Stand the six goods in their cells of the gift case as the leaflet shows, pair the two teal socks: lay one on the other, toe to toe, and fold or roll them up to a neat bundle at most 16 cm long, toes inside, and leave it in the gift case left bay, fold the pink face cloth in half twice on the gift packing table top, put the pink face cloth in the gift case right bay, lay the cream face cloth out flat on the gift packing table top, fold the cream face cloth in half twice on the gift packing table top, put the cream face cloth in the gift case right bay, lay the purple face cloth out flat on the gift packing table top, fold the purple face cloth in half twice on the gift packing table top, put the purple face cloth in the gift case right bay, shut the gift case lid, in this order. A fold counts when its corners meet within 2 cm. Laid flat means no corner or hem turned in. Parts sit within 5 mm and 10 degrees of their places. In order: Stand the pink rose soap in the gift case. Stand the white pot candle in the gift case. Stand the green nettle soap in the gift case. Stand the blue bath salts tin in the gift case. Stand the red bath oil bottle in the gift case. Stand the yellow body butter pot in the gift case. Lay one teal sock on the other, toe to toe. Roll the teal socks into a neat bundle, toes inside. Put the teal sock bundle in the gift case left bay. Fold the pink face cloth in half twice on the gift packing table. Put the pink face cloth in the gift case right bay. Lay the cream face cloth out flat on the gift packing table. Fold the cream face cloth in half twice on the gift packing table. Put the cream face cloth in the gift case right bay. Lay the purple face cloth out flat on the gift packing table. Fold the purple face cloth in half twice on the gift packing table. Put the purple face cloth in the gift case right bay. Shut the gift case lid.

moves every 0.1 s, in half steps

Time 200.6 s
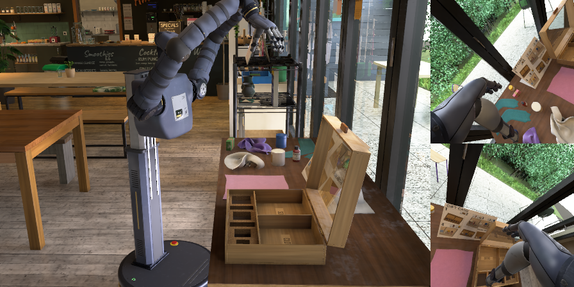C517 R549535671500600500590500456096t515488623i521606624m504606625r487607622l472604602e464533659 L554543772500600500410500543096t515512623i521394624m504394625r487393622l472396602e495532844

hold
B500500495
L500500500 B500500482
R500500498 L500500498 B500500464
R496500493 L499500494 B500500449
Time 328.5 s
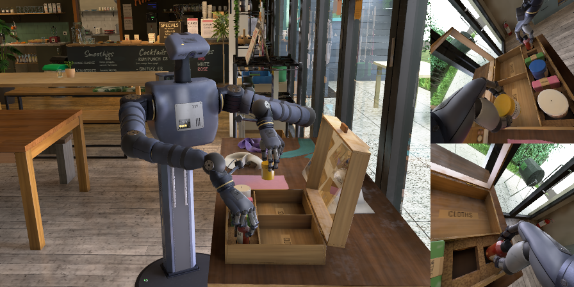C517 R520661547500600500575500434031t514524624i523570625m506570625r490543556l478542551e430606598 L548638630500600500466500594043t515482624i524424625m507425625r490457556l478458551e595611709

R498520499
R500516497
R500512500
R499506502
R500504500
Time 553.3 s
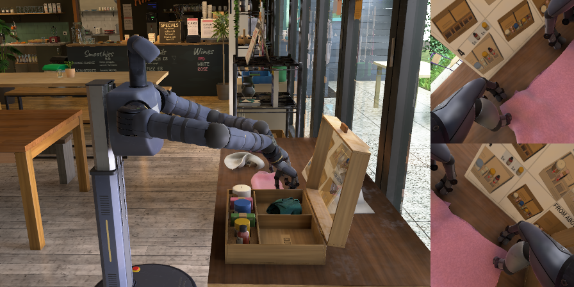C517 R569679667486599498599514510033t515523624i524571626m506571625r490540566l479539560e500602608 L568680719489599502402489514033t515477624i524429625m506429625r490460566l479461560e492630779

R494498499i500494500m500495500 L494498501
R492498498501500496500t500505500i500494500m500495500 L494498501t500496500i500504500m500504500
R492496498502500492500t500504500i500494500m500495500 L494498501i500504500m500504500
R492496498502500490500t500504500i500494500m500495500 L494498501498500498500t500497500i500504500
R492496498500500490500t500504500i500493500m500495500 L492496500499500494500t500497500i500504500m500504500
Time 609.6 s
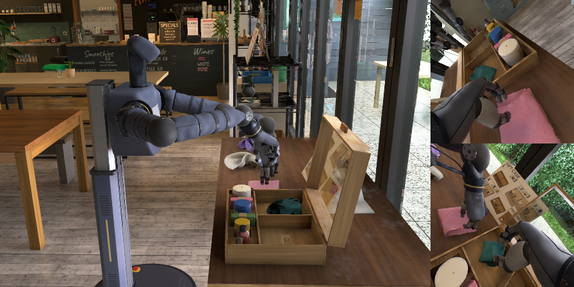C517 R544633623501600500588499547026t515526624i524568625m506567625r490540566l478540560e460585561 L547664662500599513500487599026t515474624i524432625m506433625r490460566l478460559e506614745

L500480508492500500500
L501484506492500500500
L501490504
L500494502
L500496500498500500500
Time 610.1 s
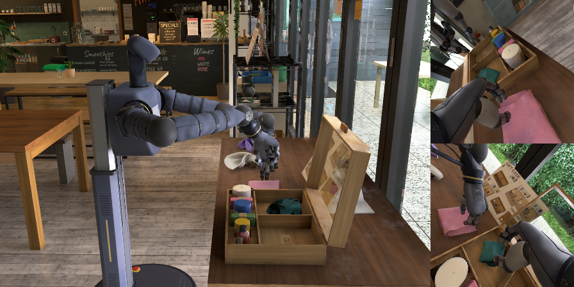C517 R544633623500600500588499547026t515526624i524568625m506567625r490540566l478540560e460585561 L547661663500600508500492600026t515474624i524432625m506433625r490460566l478460559e506614749

hold
hold
hold
Lt500509500i500492500m500492500
L498502498498500502500t500517500i500483500m500483500
L498506498496500501500t500517500i500483500m500483500
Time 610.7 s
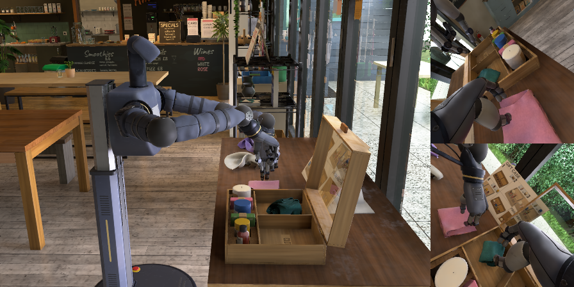C517 R544633623500600500588499547026t515526624i524568625m506567625r490540566l478540560e460585561 L547661663500600506500494600040t515481625i524425625m507425625r490460566l478460559e506614749

L501510496496502499500
L501510496494502499500
L501512494494502501500i500499500
R500500500 L501514496494502501500
L499512496492502500500
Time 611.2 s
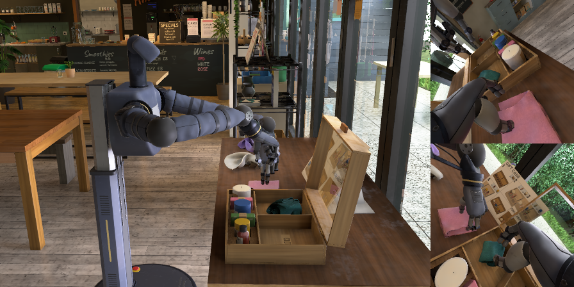C517 R544633623500600500588499547026t515526624i524568625m506567625r490540566l478540560e460585561 L547664661500600501502499600062t515492624i524414625m507415625r490460566l478460559e505618749

L499512496492500500500
L501512494494500501500
L501512494494502499500
L499512494492502498500
L499512496494502501500
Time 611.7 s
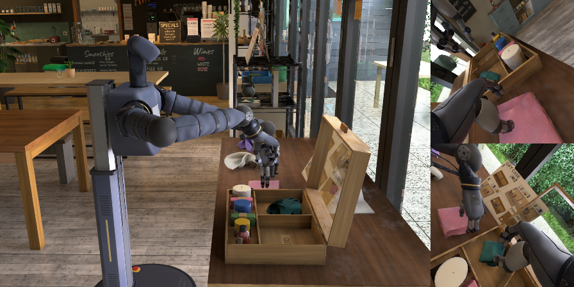C517 R544633623500600500588499547026t515526624i524568625m506567625r490540566l478540560e460585561 L547667659500600494503506600062t515492624i524414625m507415625r490460566l478460559e504621749

L501508496496502501500
L500506498
L500504498498500500500
hold
hold
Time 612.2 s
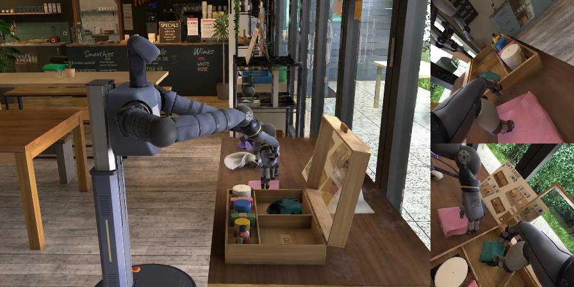C517 R544633623500600500588499547026t515526624i524568625m506567625r490540566l478540560e460585561 L547669659500600492504508600062t515492624i524414625m507415625r490460566l478460559e503623749

hold
L498504500
L498510500
L500516500
L500520500
L500522500
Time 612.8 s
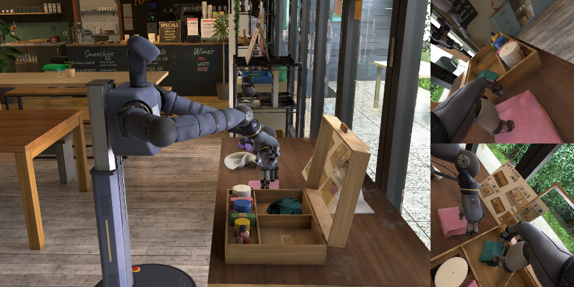C517 R544633623500600500588499547026t515526624i524568625m506567625r490540566l478540560e460585561 L547672659500600492504508600062t515492624i524414625m507415625r490460566l478460559e503625748

L500520500
L500516500
L500510500
L500504502
hold
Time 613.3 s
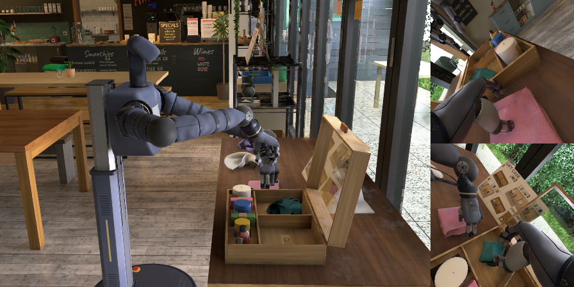C517 R544633623500600500588499547026t515526624i524568625m506567625r490540566l478540560e460585561 L547675659500600492504508600062t515492624i524414625m507415625r490460566l478460559e502626748

hold
L500500500
hold
L500500502
L501500506t501500500
L500500510
L499500512
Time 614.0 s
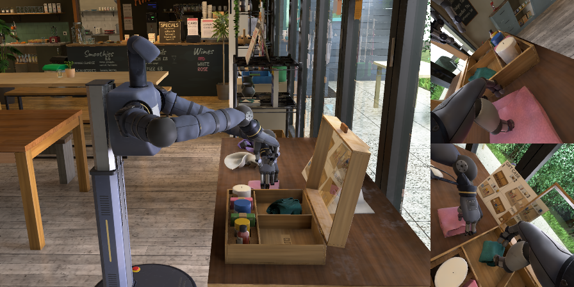C517 R544633623500600500588499547026t515526624i524568625m506567625r490540566l478540560e460585561 L547675660500600492504508600062t515491624i524414625m507415625r490460566l478460559e502627749

L499500514502500500500
L501500516
L501500515e501492513
L502500511t500501500
L500500508
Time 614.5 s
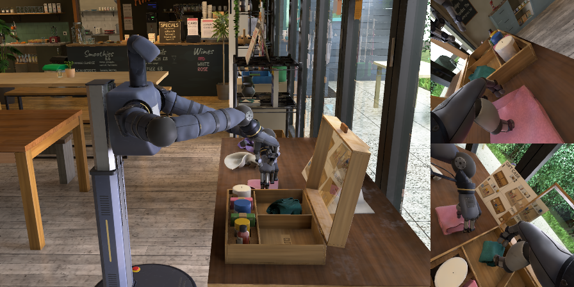C517 R544633623501600500588499547026t515526624i524568625m506567625r490540566l478540560e460585561 L547675663500600493504507600062t516491624i524414625m507415625r490460566l478460559e502625752

L499502506
hold
Lt499501500
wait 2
L500500500502500498500
L500500500504500499500
L500498498506500499500
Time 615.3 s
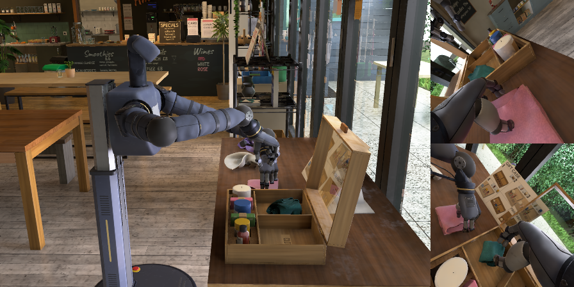C517 R544633623500600500588499547026t515526624i524568625m506567625r490540566l478540560e460585561 L547676664500600494504506600062t515491624i524414625m507415625r490460566l478460559e502625752

L501498496508500500500
L499498494508500500500
L499500494510500500500
L499502494510500500500
L499502496510500500500
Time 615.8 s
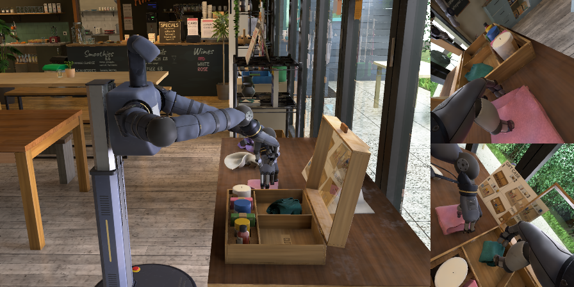C517 R544633623500600500588499547026t515526624i524568625m506567625r490540566l478540560e460585561 L547676663500600503504497600063t515492624i524414625m507415625r490460566l478460559e503622748

L499504496511500498500
L500504498513500499500
L500504498512500501500
L499504496510500500500
L499504496510500500500
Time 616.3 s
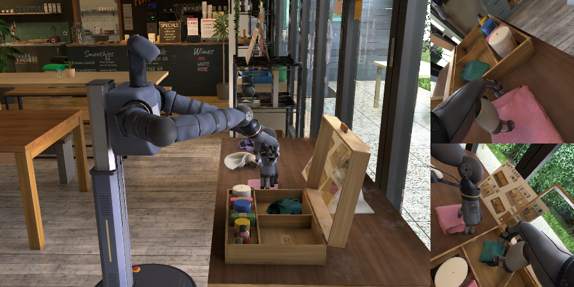C517 R544633623500600500588499547026t515526624i524568625m506567625r490540566l478540560e460585561 L547677663500599513504487599063t515492624i524414625m507415625r490460566l478460559e504620743

L499504496511500498500
L500504498509500498500
L500502498508500500500
hold
L500502500502500500500
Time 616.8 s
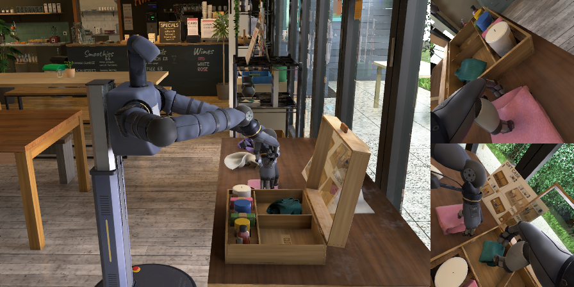C517 R544633623500600500588499547026t515526624i524568625m506567625r490540566l478540560e460585561 L547678662501598521504479598063t515492624i524414625m507415625r490460566l478460559e504618738

L500502500
hold
hold
L500500502t500496500i500504500m500504500
L499500506502500500500t500495500i500505500m500505500
L498500508i500505500m500505500
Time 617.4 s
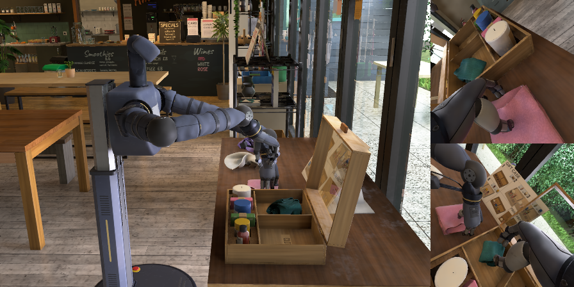C517 R544633623500600500588499547026t515526624i524568625m506567625r490540566l478540560e460585561 L547678662501598522504478598057t515490624i524417625m507417625r490460566l478460559e504618738

L501500506504500499500t500496500i500505500m500505500
L501498506502500498500t500496500i500505500m500505500
L501496506t500496500i500505500m500505500
L500496508496500501500t500496500i500505500m500505500
L500496508492500500500t500496500i500505500m500505500
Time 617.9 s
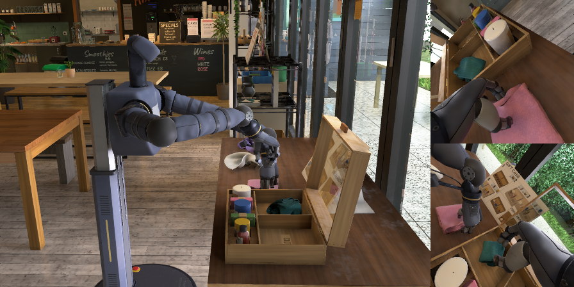C517 R544633623500600500588499547026t515526624i524568625m506567625r490540566l478540560e460585561 L547677664501597522503478597044t515484624i524424625m506425625r490460566l478460559e505618740

L500496508490500500500t500496500i500505500m500505500
L500496508492500500500t500496500i500505500m500505500
L498496508494500501500t500495500i500505500m500505500
L500496508494500501500t500495500i500505500m500505500
L501498506t500495500i500505500m500505500
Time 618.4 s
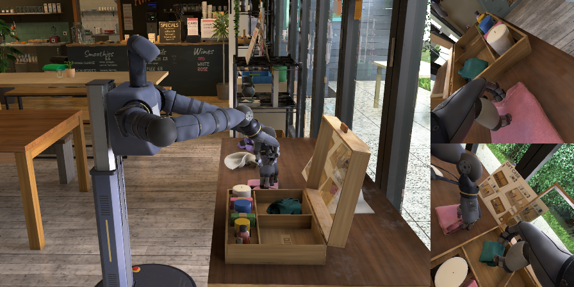C517 R544633623500600500588499547026t515526624i524568625m506567625r490540566l478540560e460585561 L548676666501599515503485599031t515478625i524432625m506432625r490460566l478460559e504620746

L501498506498500500500t500495500i500505500m500505500
L500498508496500499500t500495500i500505500m500505500
L500498508496500501500t500495500i500505500m500505500
L499498506t500495500i500505500m500505500
L499498506t500495500i500506500m500506500
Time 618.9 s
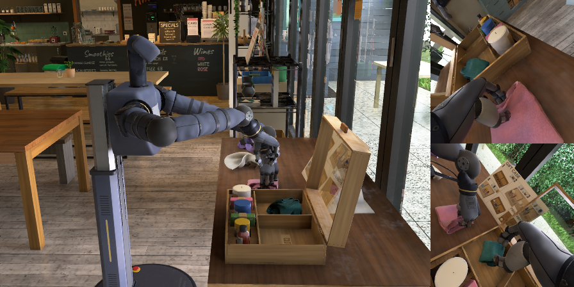C517 R544633623500600500588499547026t515526624i524568625m506567625r490540566l478540560e460585561 L548676668500599512504488599017t515471625i524439626m506439626r490460566l478460559e504620748

L499498506t500494500i500506500m500506500
L501498506t500494500i500506500m500506500
Lt500493499i500507499m500507499
Lt500491499i500508499m500507499
Lt500495499i499508499m500508499
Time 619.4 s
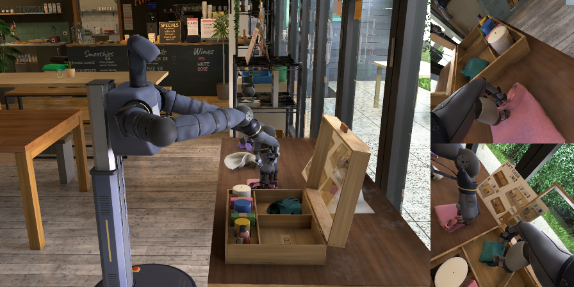C517 R544633623500600500588499547026t515526624i524568625m506567625r490540566l478540560e460585561 L548675669500599512504488599009t515469626i525446626m507445627r490460566l478460559e504620749

Li499508499m499508499
Lt501487497i498506498m499506497
Lt502477494i497509497m498509495r500499498l501500498
Lt503470490i496511496m498511493r500500497
Lt503471490i496513495m499512493l501500497
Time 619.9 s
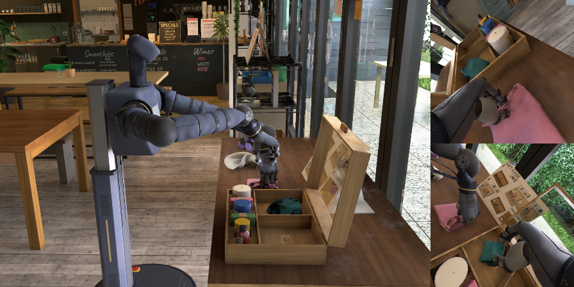C517 R544633623500600500588499547026t515526624i524568625m506567625r490540566l478540560e460585561 L548676669500599512504488599007t514470626i524448626m506448627r490460565l479460559e504620749

Lt503471490r500500497
Lr500500497l501500498
Lr500500497l500500498
Lr500500497l500500498
Ll500500498
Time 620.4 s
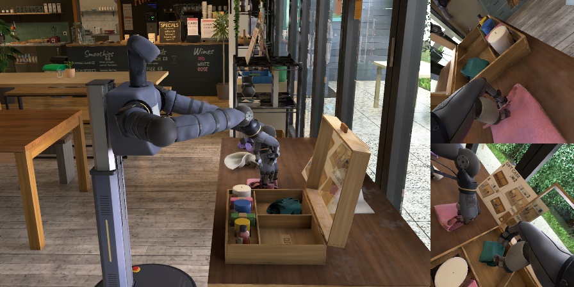C517 R544633623500600500588499547026t515526624i524568625m506567625r490540566l478540560e460585561 L548675669500599512504488599005t515469626i524449626m509449626r490460561l479460555e504620749

L499498504t503471490r500499497l500499498
L499492506l500499498
L500486510498500500500l500499498
L501482513m496512494r499499499
L502480517498500500500l500499499
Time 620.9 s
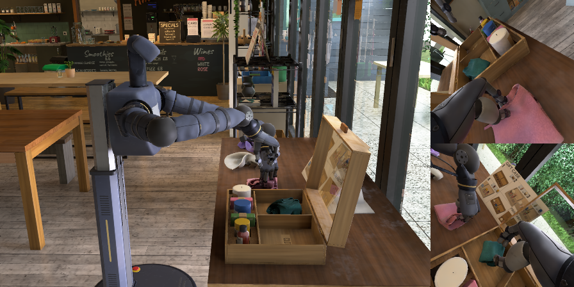C517 R544633623500600500588499547026t515526624i524568625m506567625r490540566l478540560e460585561 L548673671501599511504489599005t515469626i524449626m508449626r490459557l478459552e504620752

L502478519496500501500r499499499l500499499e503486523
L502476521496500501500r500499499e500488527
L502476521496500499500e499494524
L500480518r500498499e497496522
L501484515498500502500e499494516
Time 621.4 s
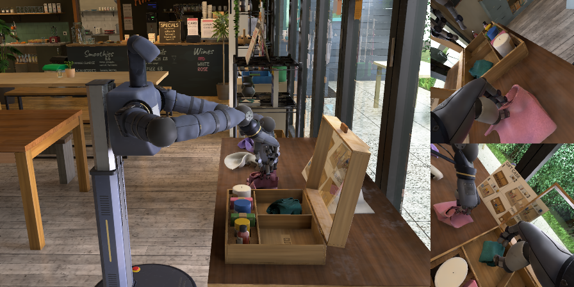C517 R544633623500600500588499547026t515526624i524568625m506567625r490540566l478540560e460585561 L548667676501600508503492600005t513469626i524449626m502450626r490458556l478458551e504617758

L502488511498500502500
L501494506
hold
L500498502
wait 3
L500502498
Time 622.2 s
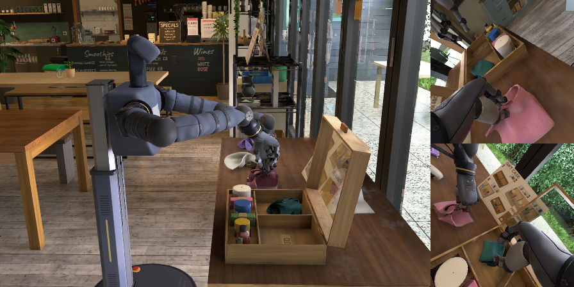C517 R544633623500600500588499547026t515526624i524568625m506567625r490540566l478540560e460585561 L548665677500600507504493600005t513469626i524449626m502450626r490457556l478458551e504617760

L499504494500502500500
L498508491
L498512489502502498500
L497514487504504499500
L498516483
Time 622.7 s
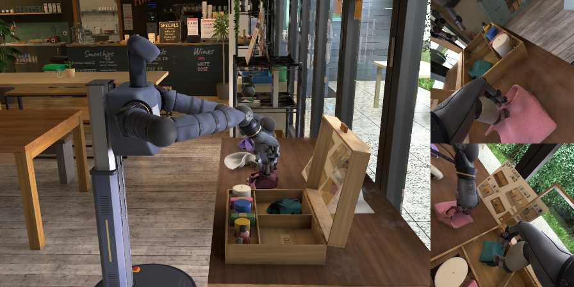C517 R544633623500600500588499547026t515526624i524568625m506567625r490540566l478540560e460585561 L548667675501600509505491599005t513469626i524449626m502450626r490457556l478458551e504617757

L497518485504504501500
L497518485504504499500
L499518485504504499500
L497518487
L498514489502502498500
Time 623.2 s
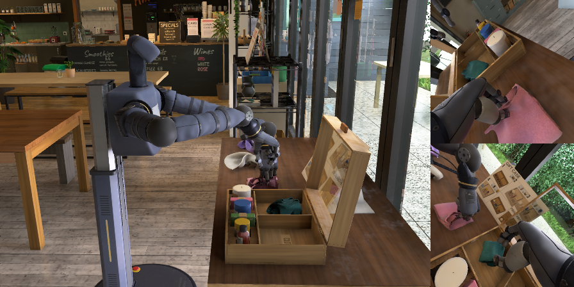C517 R544633623500600500588499547026t515526624i524568625m506567625r490540566l478540560e460585561 L547673671501599512509488599005t513469626i524449626m502450626r490457556l478458551e504619751

L500512492502502498500
L499508494502502500500
L499506496
Lt504470490
hold
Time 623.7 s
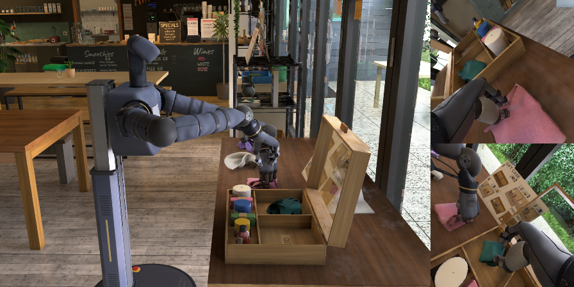C517 R544633623500600500588499547026t515526624i524568625m506567625r490540566l478540560e460585561 L547675669501599514510486599005t513469626i524449626m502450626r490457556l478458551e504619749

hold
L500500502t504474491i497509496m503509495r500501501l500500501
Lt503489496i500496500m504497498r500502503
L500500500498500500500t502505498i501483500m502483500r500503508l500501504
L501500496t501512498i500483499m501481499r500502505l501502505
L499498494496500501500t500515499i499480498m501479499r500501504
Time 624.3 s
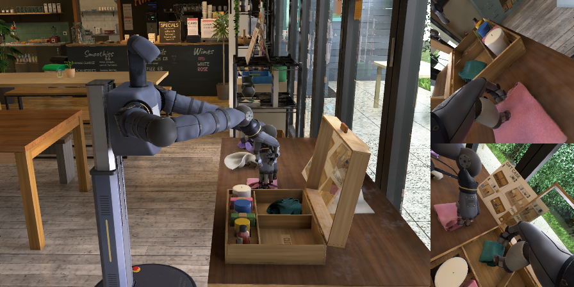C517 R544633623500600500588499547026t515526624i524568625m506567625r490540566l478540560e460585561 L547675669501599513510487599027t515475624i525434626m506433625r490460562l478460555e504620749

L500498492494500501500t500511500i499488499m501488500r500500502
L500498492t500504500i499494500m500495500r500500502l500500502
L499498494496500501500t500499500r500500502
L498496491494502501500t500499500i500501500m500501500r500500502l500500502
L498496491t500499500i500501500r500500502
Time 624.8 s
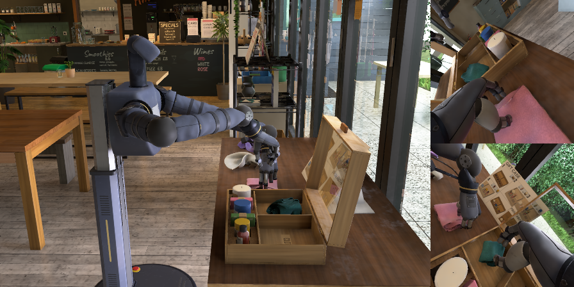C517 R544633623500600500588499547026t515526624i524568625m506567625r490540566l478540560e460585561 L547674667501600508511492599041t515481624i524425625m506425625r490460565l478460558e504621748

L498494489498500500500
L501494488
L499494485498500500500l501501501
L499494487496500501500
L499492487
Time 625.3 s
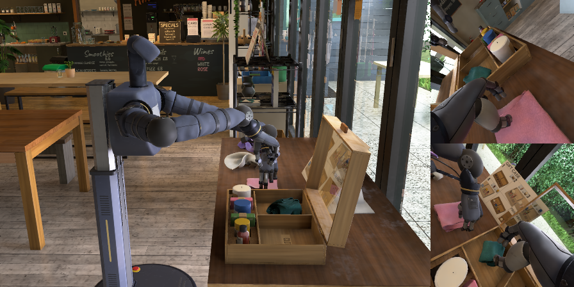C517 R544633623500600500588499547026t515526624i524568625m506567625r490540566l478540560e460585561 L547673663500600505511495599041t515481624i524426625m506425625r490460566l479461560e504621746

L498488489
L500482492498500500500
L499476496496500499500
L500472500496500501500
L501468506496500501500
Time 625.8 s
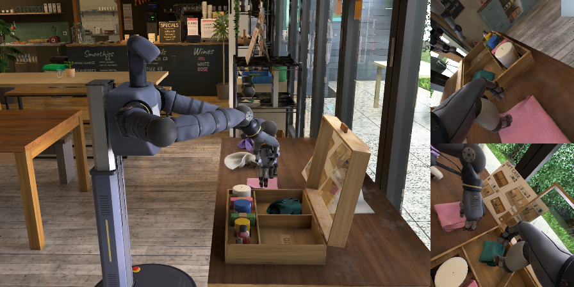C517 R544633623500600500588499547026t515526624i524568625m506567625r490540566l478540560e460585561 L547667662500600503511497599041t515481624i524426625m506425625r490460566l479461560e504619746

L502468511496500501500e504482519
L501470515496500499500e503484523
L500476518
L500482518
L500490510
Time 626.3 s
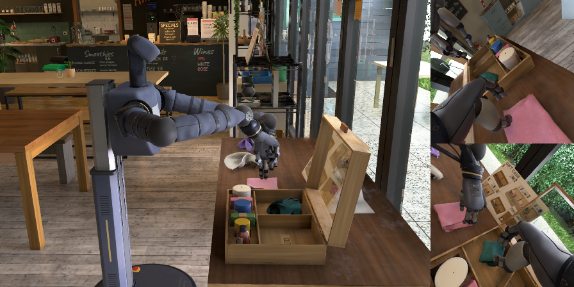C517 R544633623500600500588499547026t515526624i524568625m506567625r490540566l478540560e460585561 L547660666501600500511500599041t515481624i524426625m506425625r490460566l479461560e505616752

L500496502
hold
hold
L502504500502500500500t500505500i500495500m500496500
L504510501504498501500
